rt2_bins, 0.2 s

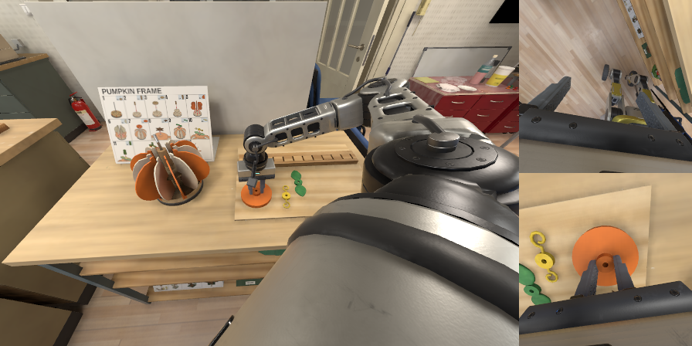R 359 -337 38, 1 0 -100, 65 76 0, 27. L 280 250 302, 0 0 -100, 0 -100 0, 110. Base. Head -48 45. Camera 95 -60 504, 47 -52 -71, -74 -67 0

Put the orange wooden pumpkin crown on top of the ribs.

0 130 130 144 128 128 128 255 128 128 128 128 128 128 0 128 128 128 128 128
